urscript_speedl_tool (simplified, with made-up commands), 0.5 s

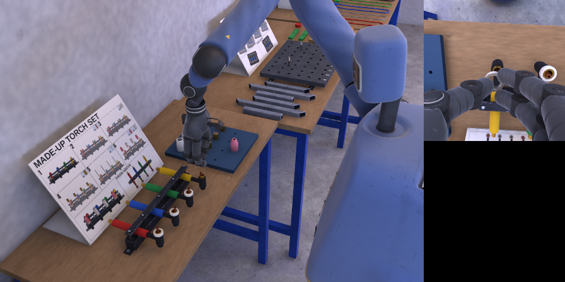R -80 871 1136, 1 100 3, -46 3 -89, 2, tips 0 -12 177, 15 13 179, -15 11 178. Base. Camera 998, -3 58 81, 100 5 0

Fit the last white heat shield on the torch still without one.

speedl(in_tool([0.002, 0.005, 0.040, 0.00, 0.00, -0.01]), a=5)
rq_move(254)
set_thumb([0.000, 0.000, 0.000])
set_index([0.000, 0.000, 0.000])
set_middle([0.000, 0.000, 0.000])
set_base([0.000, 0.000, 0.000])
